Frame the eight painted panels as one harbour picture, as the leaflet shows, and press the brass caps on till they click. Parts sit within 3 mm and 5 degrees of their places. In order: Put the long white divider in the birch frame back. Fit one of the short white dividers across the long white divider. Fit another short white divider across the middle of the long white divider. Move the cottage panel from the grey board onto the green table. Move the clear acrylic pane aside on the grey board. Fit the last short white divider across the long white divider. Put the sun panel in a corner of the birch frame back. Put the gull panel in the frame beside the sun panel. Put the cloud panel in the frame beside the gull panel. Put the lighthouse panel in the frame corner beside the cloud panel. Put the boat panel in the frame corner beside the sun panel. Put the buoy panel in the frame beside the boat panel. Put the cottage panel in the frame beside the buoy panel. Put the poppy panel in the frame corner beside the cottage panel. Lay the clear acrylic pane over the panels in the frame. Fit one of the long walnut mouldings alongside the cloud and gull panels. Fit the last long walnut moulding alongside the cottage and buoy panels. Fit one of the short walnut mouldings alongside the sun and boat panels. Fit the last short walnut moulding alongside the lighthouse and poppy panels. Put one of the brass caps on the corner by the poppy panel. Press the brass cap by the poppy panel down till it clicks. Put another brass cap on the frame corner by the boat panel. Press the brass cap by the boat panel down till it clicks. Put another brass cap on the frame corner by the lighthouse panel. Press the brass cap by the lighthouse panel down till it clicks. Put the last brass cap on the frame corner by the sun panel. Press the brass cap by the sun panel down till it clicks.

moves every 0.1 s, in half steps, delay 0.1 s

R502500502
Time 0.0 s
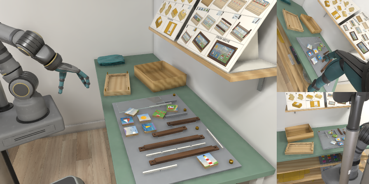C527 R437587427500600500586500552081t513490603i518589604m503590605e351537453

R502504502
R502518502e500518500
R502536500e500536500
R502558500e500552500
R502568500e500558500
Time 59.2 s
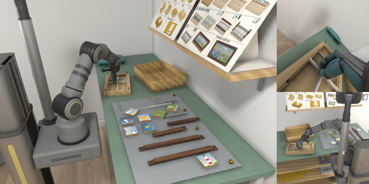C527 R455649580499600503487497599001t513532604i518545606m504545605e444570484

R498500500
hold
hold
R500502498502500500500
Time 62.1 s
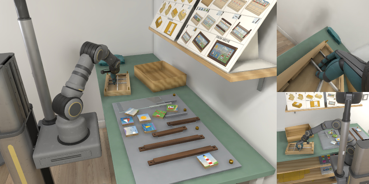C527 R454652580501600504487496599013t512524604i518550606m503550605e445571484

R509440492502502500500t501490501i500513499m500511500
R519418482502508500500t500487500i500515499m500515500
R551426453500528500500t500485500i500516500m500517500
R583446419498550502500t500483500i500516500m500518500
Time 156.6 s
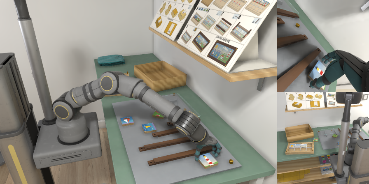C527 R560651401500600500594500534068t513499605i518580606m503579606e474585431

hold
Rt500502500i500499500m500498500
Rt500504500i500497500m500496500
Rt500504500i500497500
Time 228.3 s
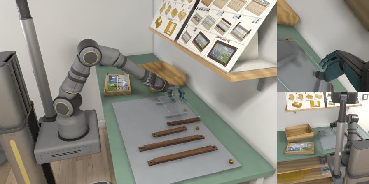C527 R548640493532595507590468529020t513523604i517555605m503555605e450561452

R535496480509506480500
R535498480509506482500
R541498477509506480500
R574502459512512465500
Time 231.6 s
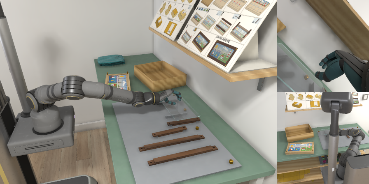C527 R542639489569569520567428519020t513523604i517555605m503555605e434592437

B470520500
B482512500
hold
hold
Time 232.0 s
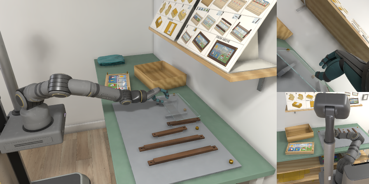C527 R529639493569569520567428519020t513523604i517555605m503555605e419592442

hold
hold
hold
hold
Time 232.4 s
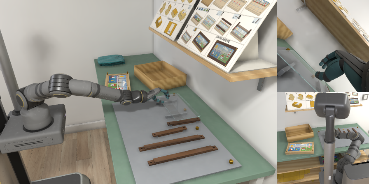C527 R530639493569570520567428519020t513523604i517555605m503555605e419592442

R500512500500500498500
R500524500501500496500
R502544500
R504558497503500493500
R506560499503500493500
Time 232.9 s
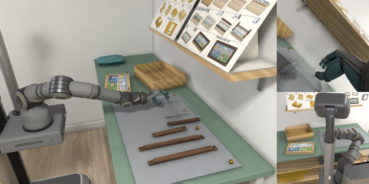C527 R530642493570569520566427519020t513523604i517555605m503555605e420594442

R508554501503500491500
R515538504
R521522506501500496500t500501500i500499500m500499500
R525508506501500496500t500503500i500498500
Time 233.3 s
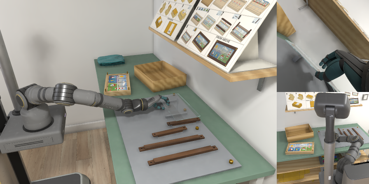C527 R532650493572566521563425518020t513523604i517555605m503555605e422602441

R526500508501500496500t500501500i500499500
R517490505503500491500t500504499i500498499m500499500
R511478502504502485500t500501500i500498500m500498500
R502468502506500479500i501500500m500501500
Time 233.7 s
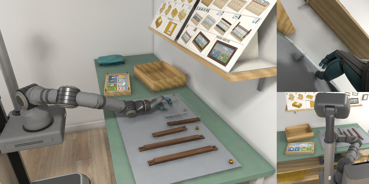C527 R535651494574564521561423518016t513525604i517554605m503554605e424605443

R500464500508500476500t500504499i500497500m500499500
R500466500508500476500t501510497i500494498m500497499
R500472500507500481500t501513496i499492498m500495499
R500480500i500494498m500496499
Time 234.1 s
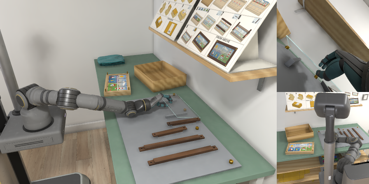C527 R536646494580555523553416515010t513529603i518550604m503553605e424607442

Rt500506498i500496499
Rt500505499i500496499m500498500
Ri500495499
Rt501506498m500498499
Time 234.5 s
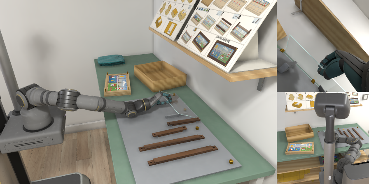C527 R536643495583550524548413513000t514535602i518547604m503549604e424608442

R502498500t501507498i500494498m500498500
R504488501499500496500e500506498
R509476503501500494500i499493498m500498500
R515458504502500489500t500508497m500497499
R521442504504500487500
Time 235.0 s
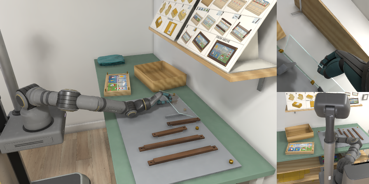C527 R536642495584549524547413513000t514536602i518546604m503547604e424609442

R526432508504500485500t501509497i500492497
R528424507504500487500
R521416506
R513410504503500493500m500497499
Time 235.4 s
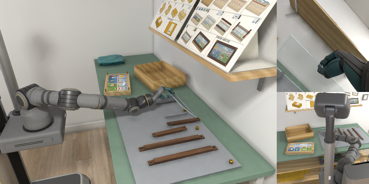C527 R540633495587543524541410512000t514536602i518546605m503547604e425608444

R506418501
R502432500
R500456500
hold
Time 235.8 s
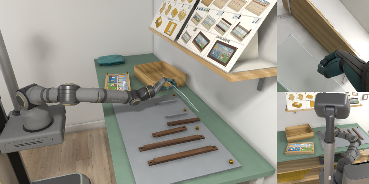C527 R542621496588540525539409511000t514536603i519546605m503547605e424603445

R500488500
hold
hold
hold
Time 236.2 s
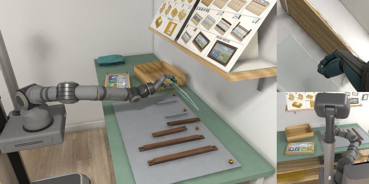C527 R542618496588540525539408511000t514536603i519546605m503547605e424601445

R498488500
R496474503
R484456513500502500500e489472496
R466446528i498491496m501496498
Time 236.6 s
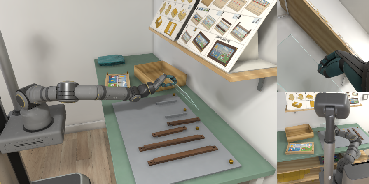C527 R542617496588540525539408511000t514536603i519546605m503547605e424600445

R433454558500504500500
R401470586500506500500
R378488606498510500500
R366498617498510500500e479438532
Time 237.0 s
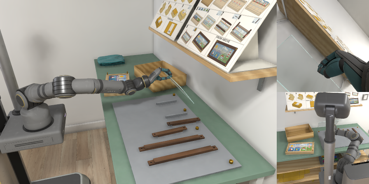C527 R534610503589540524539408510000t513536603i517546605m504547605e421593445

R361502622498512500500e487450541
R359502622498512500500e494460548
R357500624498512500500e502468559
R357500624498510500500e508476568
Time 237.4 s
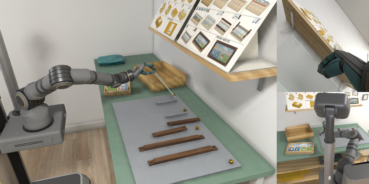C527 R515610521590540519539408508000t513536603i517546605m504547605e418584450

R357500624498510500500e514486579
R359500624498510500500e515494589
R359500622498510500500e517504600
R359500624498510500500e516510613
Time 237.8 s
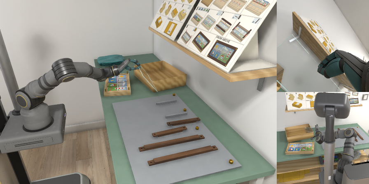C527 R494610539591540513540408507000t513536603i517546605m504547605e420581461

R359500622498512500500e511518624
R359500622498512500500e503522633
R359498622500510500500e492528639
R362500619500510500500e480532642
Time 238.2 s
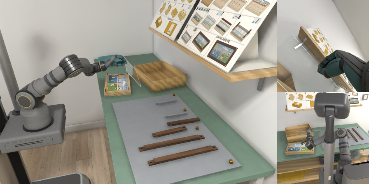C527 R474610558591540508540409506000t513536603i517546605m504547605e422583478

R376508607500508500500
R396522589498508500500
R429542559
R457560534
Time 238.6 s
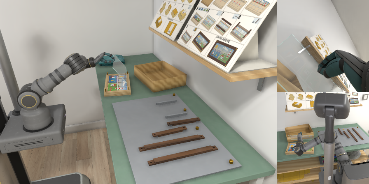C527 R455611575591541503540409504000t513536603i517546605m504547605e420588498

R480562516
R493554505e494520525
R498534500e495508515
hold
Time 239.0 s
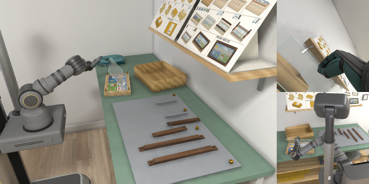C527 R449619579591540502540409504000t513536603i517546605m504547605e418593506

hold
R502502498
hold
hold
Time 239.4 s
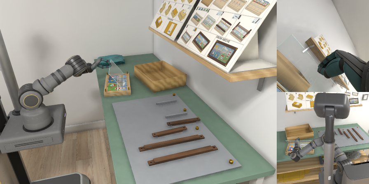C527 R449622579591540502540409504000t513536603i517546605m504547605e417593507

hold
hold
R501498496
hold
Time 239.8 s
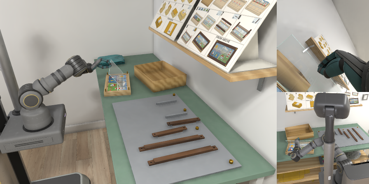C527 R449622579591541502540409504000t513536603i517546605m504547605e417593507

hold
hold
R502498498t503508497m500497499
hold
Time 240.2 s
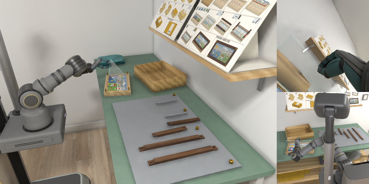C527 R449622579591541502540409504000t513536603i517546605m504547605e417593507

hold
R500506500500498498500
R500514500498496498500
R500520500
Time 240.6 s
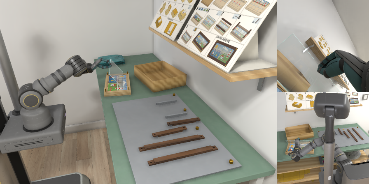C527 R450622579591540502540409504000t514536603i517546605m504547605e417593506

R500518500498496500500
R502514498
R501508496
R501506492
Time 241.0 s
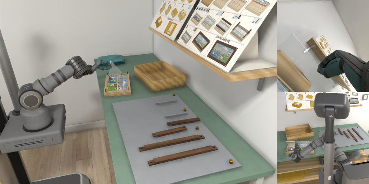C527 R449625579592540503540409506000t514536603i517546605m504547605e418594507

R499506492
R490512492502500502500e496496503
R484520493503498504500e488490510
R479526494503498506500e480484516
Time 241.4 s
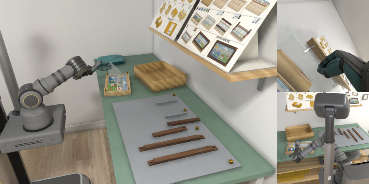C527 R449626579591540504540409506000t514536603i517546605m504547605e418594507

R475530494503498508500e475482521
R471532497505498507500e474484523
R469532497505498507500t501509496i500491496e475488523
R471534497504498510500e479494520
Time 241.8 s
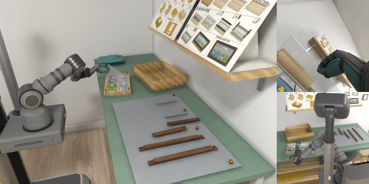C527 R445630578590543506543410505000t514536603i517546604m504547605e415592509

R475534496502500512500t501507498i500493498e483494517
R479536498500500514500t500503499i500498499m500499499e482492515
R483536497499500518500t501500500i500501500m500501500e482490513
R487538498498500521500t500499500i499502500m500502501e481486509
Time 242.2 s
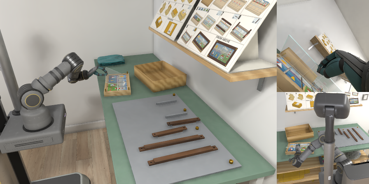C527 R441636578588547507547412504000t514535603i517545605m504546604e412591512

R491540497498500523500t500501499i499500500m500501500e483484507
R495540497498500523500t500501499i499500500m500501500e483484507
R495540497498500523500t500497500i500504500m500504500e481484507
R497540496498500521500t500492500i501509500m500507500e481486507
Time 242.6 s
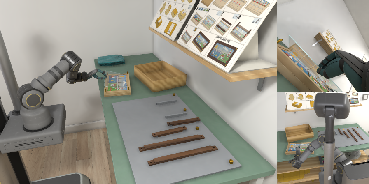C527 R439642578582556507556417504002t514533603i516547605m504548605e409589514

R493536497499500518500t499489501e479488510
R487520496t499490501m500504501e477484508
R479502496499500508500t499492501e477480506
R481482495t500498500e476472500
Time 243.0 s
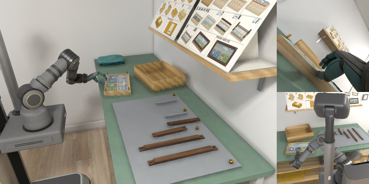C527 R438648578577564506564423505019t513523604i517555605m504554605e406587515

R487472496t500502500i500500501e477470496
R495476497
hold
hold
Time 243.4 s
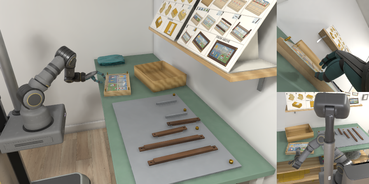C527 R436645578575565506565424505021t513522604i517556606m504555606e403583515

hold
hold
R506498499
R510498500
R516498501
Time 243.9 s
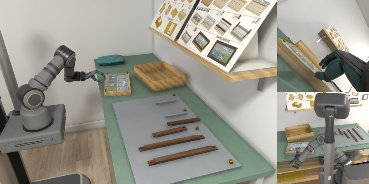C527 R436645578575565506565424505020t513523604i517556606m504555606e403582515

R520498501
R522498500
R522498500
R522498500
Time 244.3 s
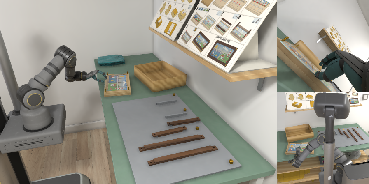C527 R438645578575565506565424505020t513523604i517556606m504555606e403582514

R522498500500502500500
R524500500
R524500500
R522500500
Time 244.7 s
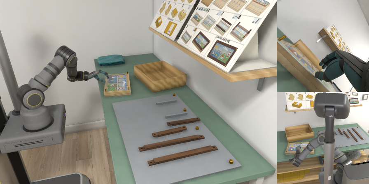C527 R441644578575565506565424505020t513523604i517556606m504555606e404583514

R520498501
R514496500
R508492499
R502484498
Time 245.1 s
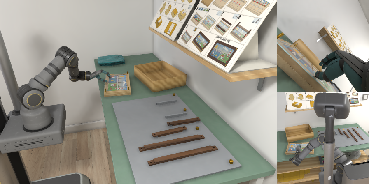C527 R444645579575565505565424505020t513523604i517556606m504555606e404583513

R495476497
hold
hold
R500492498
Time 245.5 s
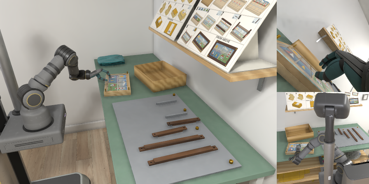C527 R444642578575565505565424505020t513523604i517556606m504555606e404581512

hold
hold
hold
R498500513
